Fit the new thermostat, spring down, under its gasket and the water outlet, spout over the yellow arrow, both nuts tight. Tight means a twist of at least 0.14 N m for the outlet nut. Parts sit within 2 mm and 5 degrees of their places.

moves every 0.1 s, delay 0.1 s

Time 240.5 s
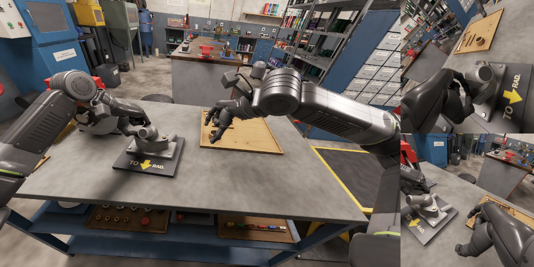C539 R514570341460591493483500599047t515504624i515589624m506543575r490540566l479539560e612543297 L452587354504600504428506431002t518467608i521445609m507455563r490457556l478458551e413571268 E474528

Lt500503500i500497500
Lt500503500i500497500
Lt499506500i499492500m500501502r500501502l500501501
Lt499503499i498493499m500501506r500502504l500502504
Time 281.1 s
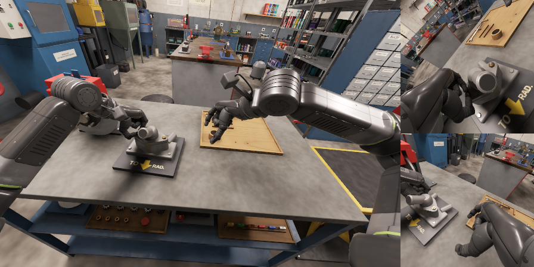C538 R514570341460591493483500599047t515504624i515589624m506543575r490540566l479539560e612543297 L452588354504600506451507413005t517469607i518443608m507456574r491460566l479461560e410575266 E474528

Lt501494498i501505497m500500499r500499498l500500499
Lt502486494i503511492m500500497r500500497l500500498
Lt502479489i504518487l500500497
Lt503479488i505520485m500500497r500500497
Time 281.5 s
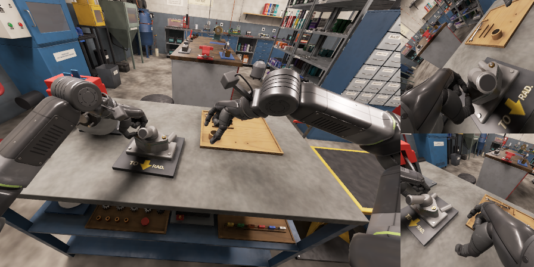C538 R514570341460591493483500599047t515504624i515589624m506543575r490540566l479539560e612543297 L452588353504600505451506413002t518467606i518444608m507456572r491460564l479461558e410575266 E474528

Lt503478486i506522483m500500497r500500497l501499497
Lm500500497
Lm500500497r500500497l501499498
Lm500500497l500500498
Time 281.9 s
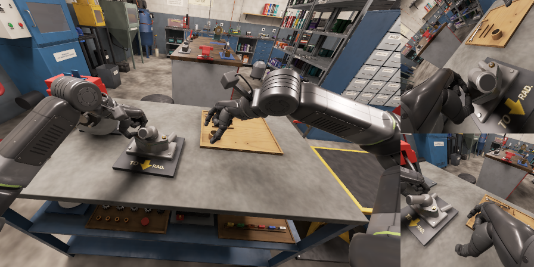C538 R514570341460591493483500599047t515504624i515589624m506543575r490540566l479539560e612543297 L452588354504600505451506413002t518467607i518443609m507456568r491460561l479460555e410575266 E474528

Lm500500497r499500497l500500498
L500500499500501500500
Lm500500497r500499498l500499498
hold
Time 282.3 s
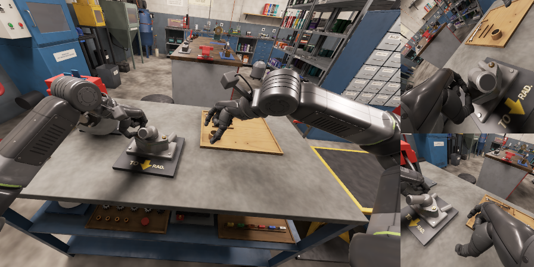C538 R514570341460591493483500599047t515504624i515589624m506543575r490540566l479539560e612543297 L452588354503600505451506413002t518466607i518443609m507456565r490460558l479460552e410575266 E474528

hold
Lm500499499r499499499l500499499
hold
hold
Li506523482r500498499
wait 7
L500500499500504500500
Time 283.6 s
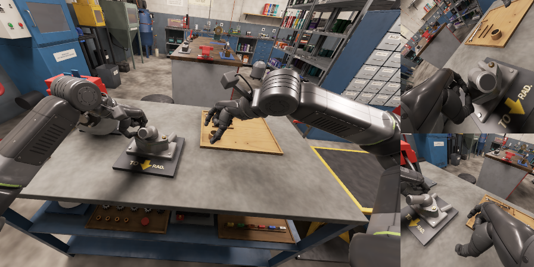C538 R514570341460591493483500599047t515504624i515589624m506543575r490540566l479539560e612543297 L452588354504600505451506413002t518466607i518443609m507455563r490457556l478458551e410575266 E474528

L500500500501508500500
L500500500501510500500
L501500500500510500500
hold
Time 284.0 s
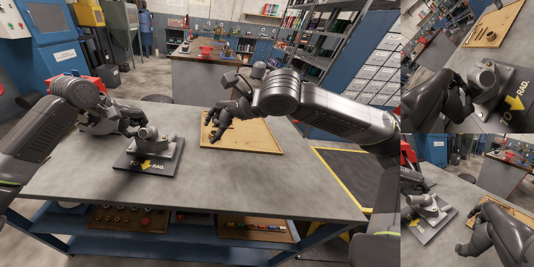C538 R514570341460591493483500599047t515504624i515589624m506543575r490540566l479539560e612543298 L452588354504600505442507419002t519466607i518444609m507455563r490457556l478458551e410574267 E474528

L501500499500503500500
hold
hold
L501500499500503499500
L501500499500505499500
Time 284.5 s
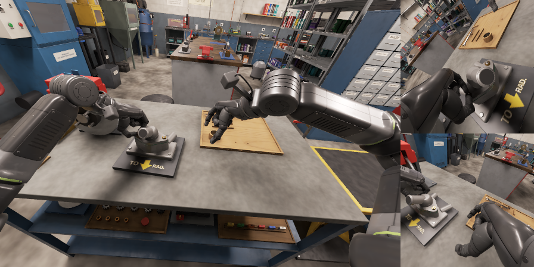C538 R514570341460591493483500599047t515504624i515589624m506543575r490540566l479539560e612543297 L452588354504600505439506421002t519467607i518444609m507455563r490457556l478458551e411574267 E474528

L501500499500507500500t500479486
L501500499501507500500
hold
hold
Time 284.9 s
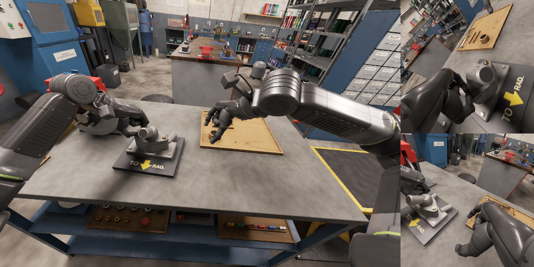C538 R514570341460591493483500599047t515504624i515589624m506543575r490540566l479539560e612543297 L452588354504600504434506425002t520467607i518443609m507455563r490457556l478458551e412573268 E474528

hold
L501501499500504500500
L501501499500507500500
L501501499500508500500
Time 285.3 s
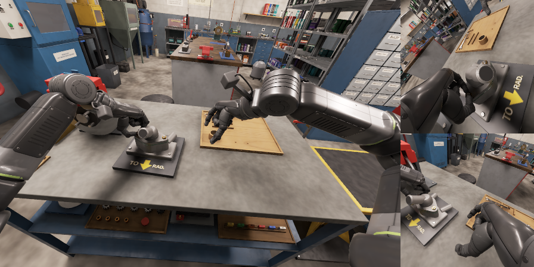C538 R514570341460591493483500599047t515504624i515589624m506543575r490540566l479539560e612543297 L452588354505600504430507429002t520467607i518443609m507455563r490457556l478458551e412573268 E474528

L501501499500507500500
hold
Lt498478485i506524480
hold
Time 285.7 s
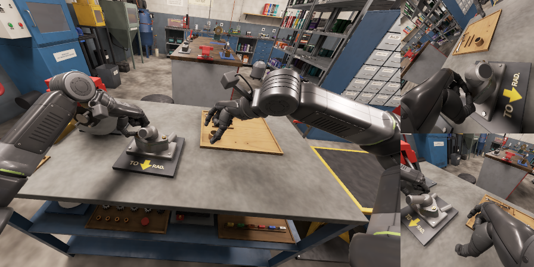C538 R514570341460591493483500599047t515504624i515589624m506543575r490540566l479539560e612543297 L452588354505600504426506433002t521467607i518443609m507455563r490457556l478458551e413572269 E474528

hold
L500499499500500500500
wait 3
L499499499500500500500
hold
hold
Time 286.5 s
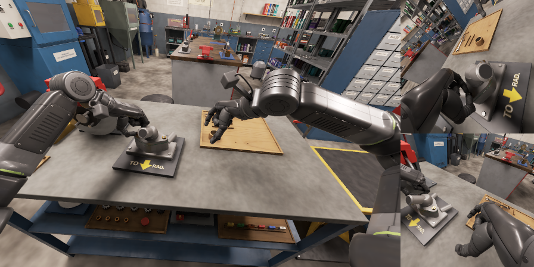C538 R514570341460591493483500599047t515504624i515589624m506543575r490540566l479539560e612543297 L452588354505600504427506432002t521467607i518443609m507455563r490457556l478458551e413572269 E474528

Lt497478485
Lt498484491i504518487
Lt499495498i501506497
Lt501501500i500499500
Lt501502500
Lt501503500i500497500
L500499498t500503500i500497500
Lt499505500i499492499m500501502r500501502l500501501
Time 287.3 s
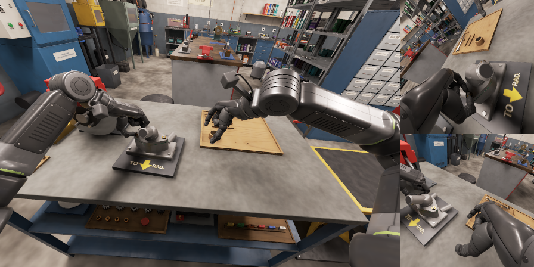C538 R514570341460591493483500599047t515504624i515589624m506543575r490540566l479539560e612543297 L451588354505600504427506432006t521469607i518442609m507455563r490457556l478458551e413571269 E474528

Lt498502499i499494499m500501506r500502504l500502504
Lt497500499m499500507r500501503l500501503
Li500500499m499500506r500501506l501501505
Lm500500506
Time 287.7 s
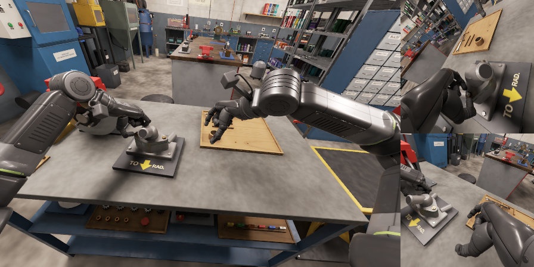C538 R514570341460591493483500599047t515504624i515589624m506543575r490540566l479539560e612543297 L452588354505600504427506432011t519472606i517435608m506456569r490459559l478460554e413572269 E474528

Lt499499500m500500502r500500504l500500503
Lm500500502r500500502l500500502
Lm500500502r500500502l500500502
Lm500500502
Lt500501500i500499500
L500489498t499507501i499494500r500501501
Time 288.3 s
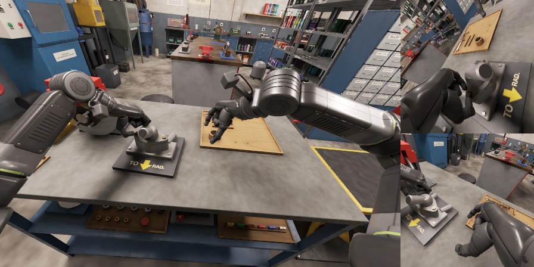C538 R514570341460591493483500599047t515504624i515589624m506543575r490540566l479539560e612543297 L452588354505600504427506432009t517470606i518435608m506456574r490459565l478460559e413572269 E474528

L500474498499499499500t499511501i499488500
L497458497498497498500t498511501i498487501
L492448494496493497500t499509501l500501501
L486444490495490496500
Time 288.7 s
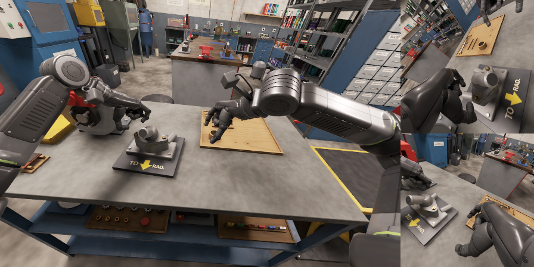C539 R514570341460591493483500599047t515504624i515589624m506543575r490540566l479539560e612543297 L451577353506600502429506430027t516481607i516423608m506456574r490460566l478460559e414567270 E474528

L480445487495488495500
L473450483494486494500
L468456479493485493500
L464467477493484492500
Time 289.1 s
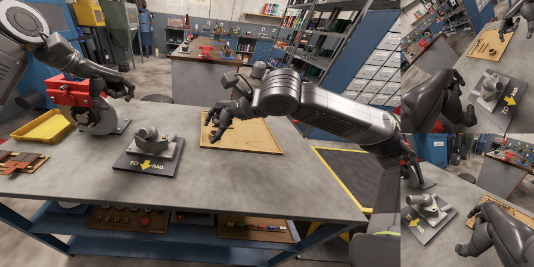C538 R514570341460591493483500599047t515504624i515589624m506543575r490540566l479539560e612543297 L443557348514599496442504418031t516485608i516421609m506456574r490460566l478461560e411555269 E474528

L462475475494483492500
L461488474494483491500e471504480
L460498474495483491500
L460512474495483490500
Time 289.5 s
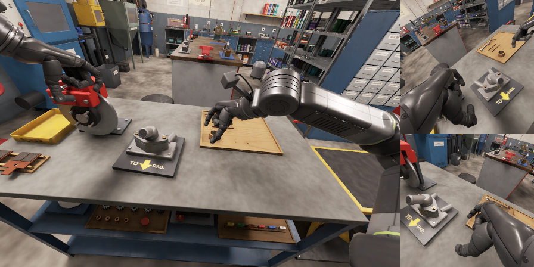C539 R514570341460591493483500599047t515504624i515589624m506543575r490540566l479539560e612543297 L429548339527596492463503407031t516485608i516421609m506456574r490460566l478461560e402552263 E474528

L462524475496483490500
L469536479496486492500
L478541485498491495500
L488539491499495497500
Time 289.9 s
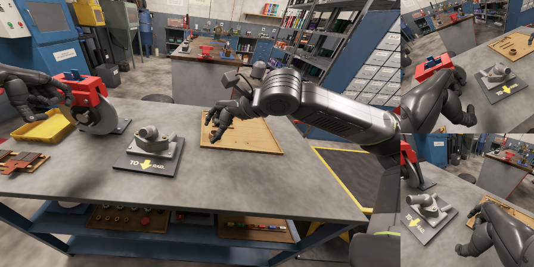C538 R514570341460591493483500599047t515504624i515589624m506543575r490540566l479539560e613543297 L415561330540592495485501401031t516485608i516421609m506456574r490460566l478461560e389567250 E474528

L494532495
L498520498
hold
L500501499
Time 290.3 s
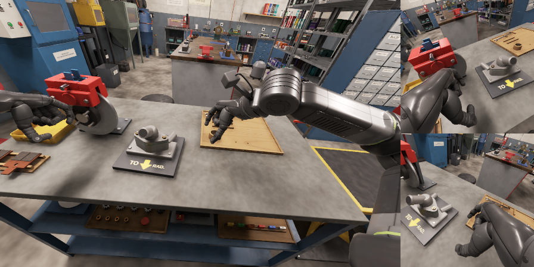C539 R514570341460591493483500599047t515504624i515589624m506543575r490540566l479539560e613543297 L413570329541591495487501401031t516485608i516421609m506456574r490460566l478461560e387574246 E474528

hold
hold
R484499502502497496500t500501498i500497495
R468499506504493491500t500506492i500491486
R452500509505490487500t500512483i501489484
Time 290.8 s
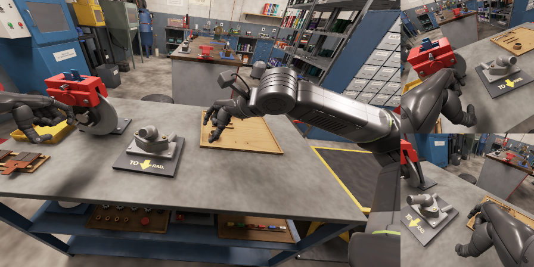C538 R511570342463593494480499598045t515505623i515586621m506543575r490540566l479539560e611542299 L413570329541591495487501401031t516485608i516421609m506456574r490460566l478461560e387574246 E474528

R447502510506489485500t501511485i502490489e444474534
R446504510508488485500t501510490i502490496e440474529
R449507509509488486500t501509497i501490499
R454511508508489487500t501512499
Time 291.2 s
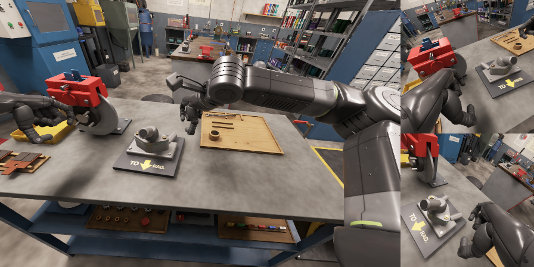C538 R492572347483598497465497594024t517519607i517572608m506543575r490540566l479539560e590532312 L413570329541591495487500401031t516485608i516421609m506456574r490460566l478461560e388574246 E474528

R460515507508491489500t501509500i501495500
R473518505506493493500t500502500i500499500
R484518502504496496500t500502498i502491497m500500498r500500498l500501498
R494512501t500498500i500498500m500501500r500500501l500501500
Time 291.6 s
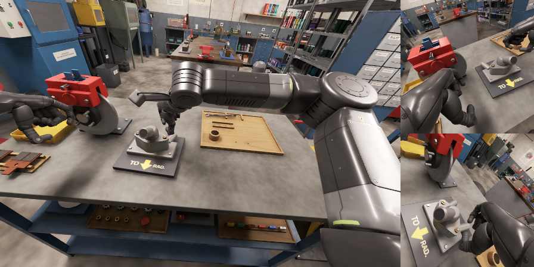C539 R478579350497600505453495588011t517528606i518565607m506543574r490540566l479539559e571530319 L413570329541591495487500401031t516485608i516421609m506456574r490460566l478461560e388574246 E474528

Rt501502501r500500501
Rt500505499i500496499m500500499r500500499l500499500
Rt500501500i500501500m499500500r500500499l500499500
Rt499500500i500501501r499500500
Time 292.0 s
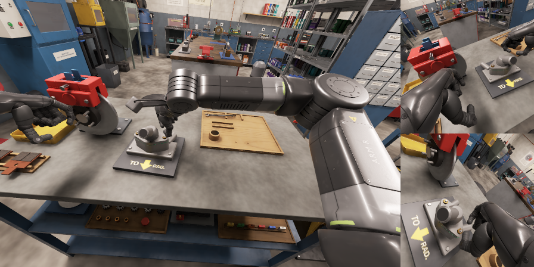C538 R477580350497600505453494588006t517531605i518561606m506544573r490540565l479539559e570530319 L413570329541591495487501401031t516485608i516421609m506456574r490460566l478461560e387574246 E474528

Rt500498501m500500501r500500501
hold
hold
R501498499
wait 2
R501499499
hold
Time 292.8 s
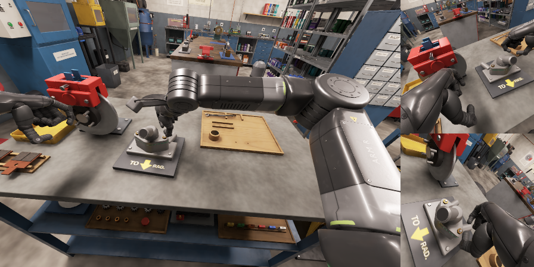C538 R477580350497600505453494588009t517530606i518564608m506544574r490540566l479539559e570530319 L413570329541591495487501401031t516485608i516421609m506456574r490460566l478461560e387574246 E474528

R501504500
R500513500
R500519500
R500518499e498505502
R500511499
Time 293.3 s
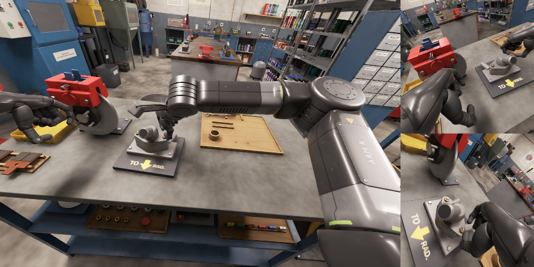C538 R477585350497600505453494588009t517530606i518564608m506544574r490540566l479539559e570533320 L413570329541591495487501401031t516485608i516421609m506456574r490460566l478461560e387574246 E474528

R500504499
hold
hold
hold
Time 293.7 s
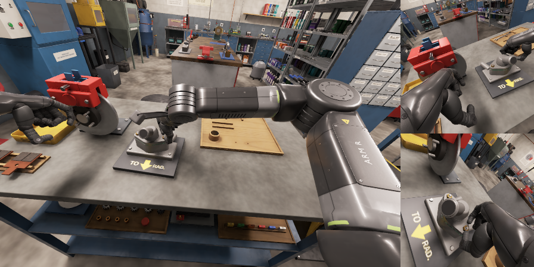C538 R477588351497600505453494588009t517530606i518564608m506544574r490540566l479539559e569533320 L413571329541591495487501401031t516485608i516421609m506456574r490460566l478461560e387574246 E474528

Rt500505500i500495500
hold
Ri500495500
Rt500498500i501495500
R500499499i501495500
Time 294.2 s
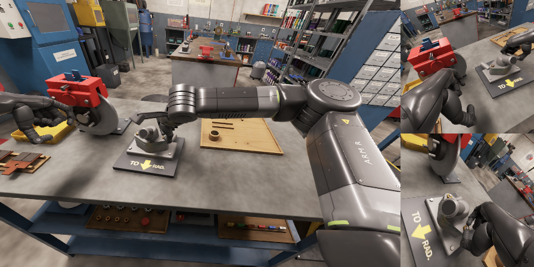C538 R477588350497600505453494588003t517533607i518559608m506543574r490540566l479539559e569533320 L413570329541591495487501401031t516485608i516421609m506456574r490460566l478461560e387574246 E474528

Ri501495500
Rt500503498i500496497
Rt500504498i500497497m500500499r500500499l500501499
Rt501505498i501496497m500500498r500500498l500501498
Ri501495498m500500497
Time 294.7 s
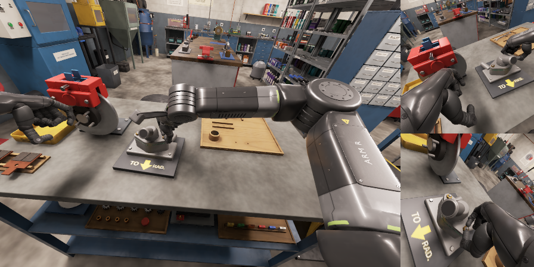C538 R477588350497600505453494588003t517532606i518556608m506544574r490540566l479539559e569533320 L413570329541591495487501401031t516485608i516421609m506456574r490460566l478461560e387574246 E474528

Ri501493497r500501498l501500498
Rt500504498m500500498r500501498
Rt501505497i502492495
hold
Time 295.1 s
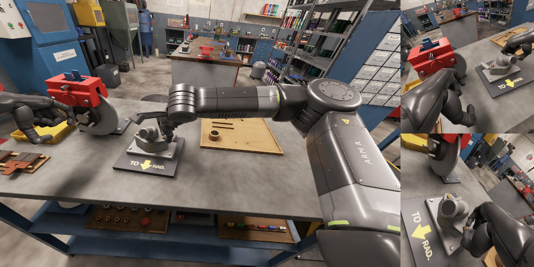C538 R477588350497600505453494588002t517533606i518557609m506544571r490541563l479539557e569533320 L413570329541591495487501401031t516485608i516421609m506456574r490460566l478461560e387574246 E474528

Rt501506497i502491495m500500499r500500499l500500499
hold
Rt500508496i501490494m500500498r500500498l500501499
hold
Rt501509495i502489493
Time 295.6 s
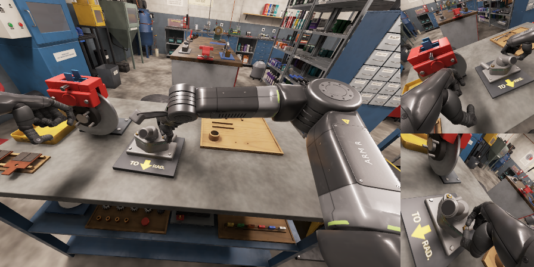C538 R477588350497600505453494588002t517533606i519557608m506544569r490541561l479540555e569533320 L413570329541591495487501401031t516485608i516421609m506456574r490460566l478461560e387574246 E474528

hold
Rt501510495i500488493m500500499l500500499
R499500498501500500500t502511494i496488493r500501499
hold
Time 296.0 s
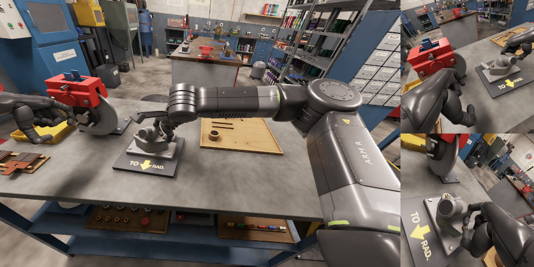C538 R477588351497600505454494589001t518533607i525555608m506544568r490541561l479540555e569533320 L413570329541591495487500401031t516485608i516421609m506456574r490460566l478461560e387574246 E474528

Rt503512492i497487491
hold
Rt503514491i503485490m500500499r499500499l500500499
hold
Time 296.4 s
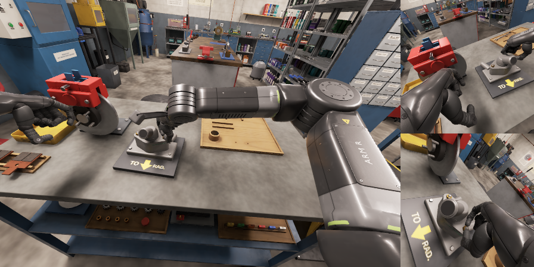C538 R477588350497600506454493588001t517534607i521556609m506544567r490542560l478540554e569533320 L413570329541591495487501401031t516485608i516421609m506456574r490460566l478461560e387574246 E474528

hold
Rt503515490i503483489m500501499r500500499
hold
Rt503517489i504482488r500501499l501501499
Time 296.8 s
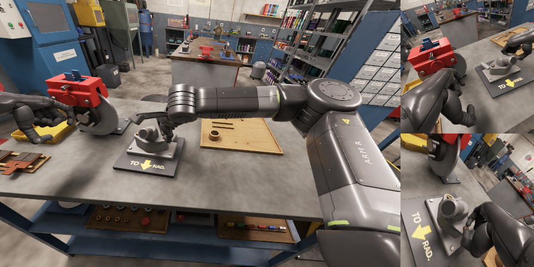C538 R477588350497600506453493588002t517534607i519557609m507544566r490542559l478540553e569533320 L413570329541591495487501401031t516485608i516421609m506456574r490460566l478461560e387574246 E474528

hold
hold
R501500500500504500500t504518488i504481487m500500499r500500499
R501500500500507500500
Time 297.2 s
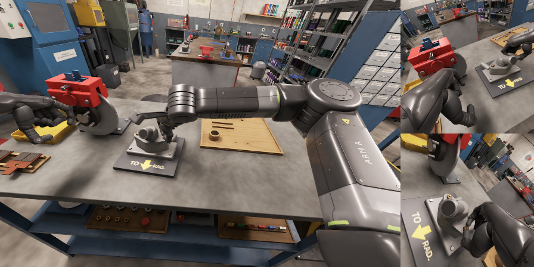C538 R477588350497600506454493588002t517534607i519557609m507545566r490542558l479541553e569533320 L413570329541591495487501401031t516485608i516421609m506456574r490460566l478461560e387574246 E474528

R501500499500508500500t504519487i505480486m500500498l500500499
R501500499500508500500
R501500499500508499500t504520486i505479485r500501499
R501500499500509499500
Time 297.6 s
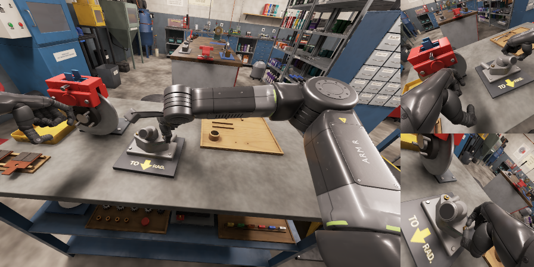C538 R477588350497600506463494593002t517534607i518557609m507545564r490542557l478541552e567533320 L413571329541591495487501401031t516485608i516421609m506456574r490460566l478461560e387574246 E474528

R501500499500509500500t503522485i505478484r500501499
R501500499500508500500
R501501499500508500500
R501501499500508500500
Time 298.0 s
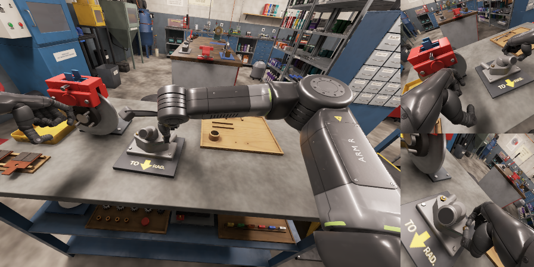C538 R477588350498600506474494596002t517534607i519557609m507545564r490543557l478541552e564532321 L413570329541591495487501401031t516485608i516421609m506456574r490460566l478461560e387574246 E474528

hold
hold
R501501499500501499500
hold
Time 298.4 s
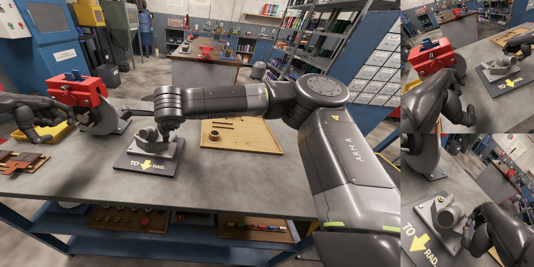C538 R477588350498600506479494598002t517534607i519557609m507545564r490543556l478541552e562532321 L413570329541591495487501401031t516485608i516421609m506456574r490460566l478461560e387574246 E474528

hold
R501501499501504500500
R501501499501508500500 L501499499
R501501499501511500500
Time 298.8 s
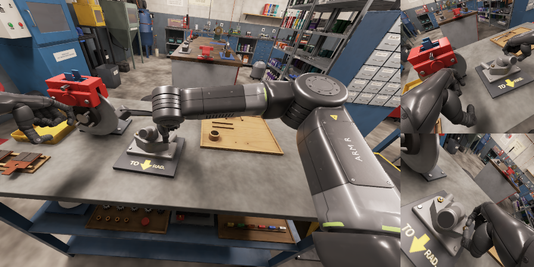C538 R477588350499600507483493598002t517534607i519557609m507545564r490543556l478541552e562531321 L413570329541591495487501401031t516485608i516421609m506456574r490460566l478461560e387574246 E474528

R501501499500512500500e486497500
R501501499500512500500
R501501499500511500500
R501501499500511500500
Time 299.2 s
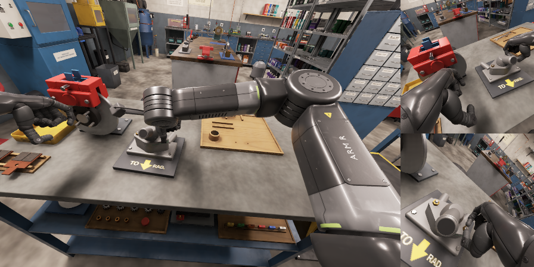C538 R477588350500600507498493600002t517534607i519557609m507545564r490543556l478541552e557530321 L413571329541591495487501401031t516485608i516421609m506456574r490460566l478461560e387574246 E474528

R501501499500512500500
R501501499500512500500
R501501499500511499500
R501501499500507499500
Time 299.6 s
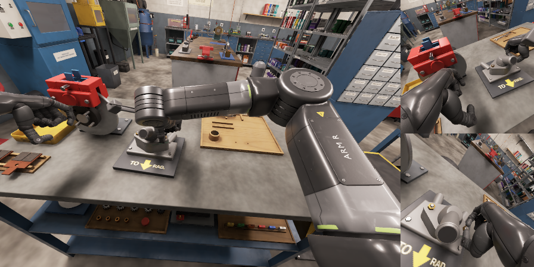C538 R477588350501600507513493599002t517534607i519557609m507545564r490543556l478541552e553530321 L413571329541591495487501401031t516485608i516421609m506456574r490460566l478461560e388574246 E474528

hold
hold
R501501500500505500500
R501501500500509500500
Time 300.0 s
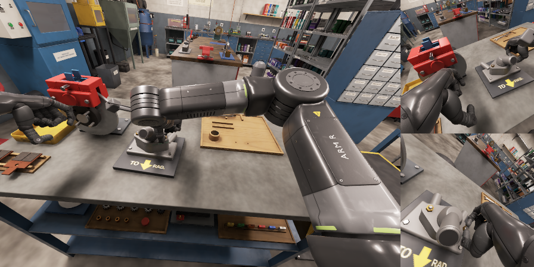C538 R477588350502600507518493598002t517534607i519557609m507545564r490543556l478541552e551530321 L413570329541591495487501401031t516485608i516421609m506456574r490460566l478461560e388574246 E474528

R501501499500512500500e488499499
R501501499500512500500
R501501499500512500500
R501501500500511500500
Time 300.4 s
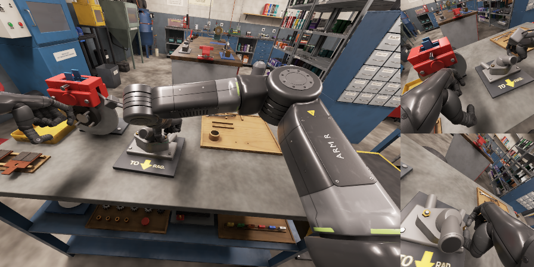C538 R477588350502600507533493594002t517534607i519557609m507545564r490543556l478541552e547529321 L413570329541591495487501401031t516485608i516421609m506456574r490460566l478461560e388574246 E474528

R501501500500511500500
R500501499500512500500
R500501499500512500500
R500501499500511500500e488497497
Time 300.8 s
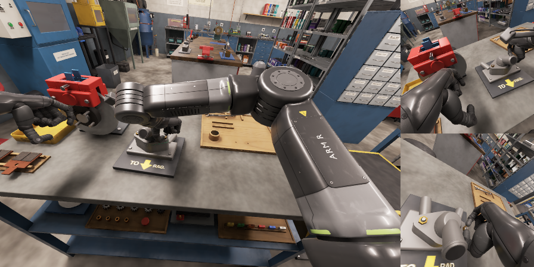C538 R477588350503600506547493588002t517534607i519557609m507545564r490543556l478541552e543530321 L413570329541591495487501401031t516485608i516421609m506456574r490460566l478461560e388574246 E474528

R501501500500507500500
hold
hold
hold
R501499500
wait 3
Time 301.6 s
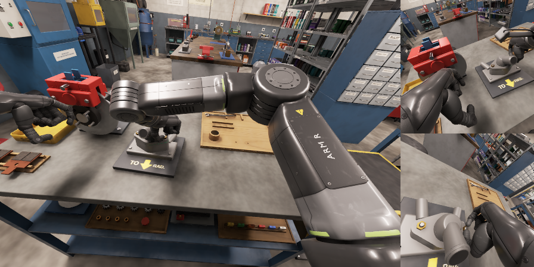C539 R477587350504600506553493584002t517534607i519557609m507545564r490543556l478541552e540529320 L413570329541591495487501401031t516485608i516421609m506456574r490460566l478461560e388574246 E474528

R501499499
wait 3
Rt503517490i503484489m500500499
Rt501505497i501495497m500500499
Rt500499500i500501500m500500501
Rt500498500m500500501
Rt500497500i500503500
Rt500497500i499504500r500500501
Rt500495500i499507499m500499504r500499502l500499503
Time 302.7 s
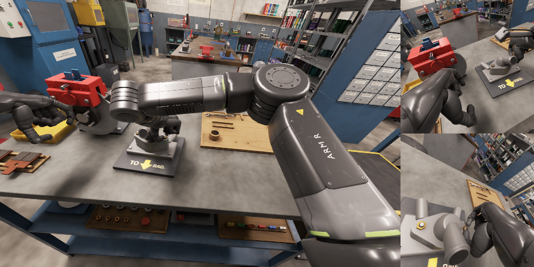C539 R477587349504600506554493584005t517531607i519558609m507545564r490543557l478541552e540528319 L414570329541591495487501401031t516485608i516421609m506456574r490460566l478461560e388574246 E474528

Rt500498499m500499507r500497504
Rm500499507r500499503
Rt501501500i500501500m500500506r500497504l501498503
Rr500498503l501498503
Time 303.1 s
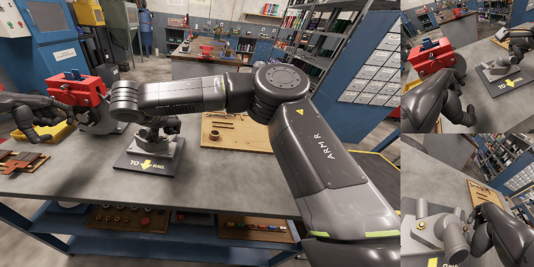C539 R477587349504600506554493584010t517529606i518564608m507543570r490541560l478540554e540528319 L413570329541591495487501401031t516485608i516421609m506456574r490460566l478461560e388574246 E474528

Rr500498503l501499503
Rm500500501r500500502
Rl500500502
Rr500501501
Rr500501501
R501500500500495500500r500501501l500501501
